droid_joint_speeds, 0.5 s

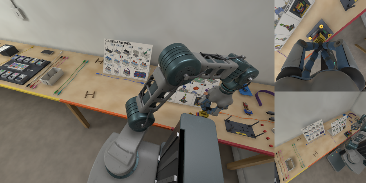R joints 104 49 17 95 1 68 115, -325 -341 194, 0 1 -100, -4 100 1, 18, tips 0 -20 156, 23 0 157, 0 17 155, -22 0 156. Torso joints 581. Base. Head -74 50. Camera -40 89 749, 17 -61 -77, -96 -27 0

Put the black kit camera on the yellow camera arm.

[0.15, 0.25, 0.01, 0.14, -0.82, -0.14, 0.35, 0.98, 0.000, 0.000, 0.000, 0.000, 0.000, 0.000, 0.000, 0.000, 0.000, 0.000, 0.000, 0.000, 0.000, 0.000, 0.000, 0.000, 0.00, 0.00]
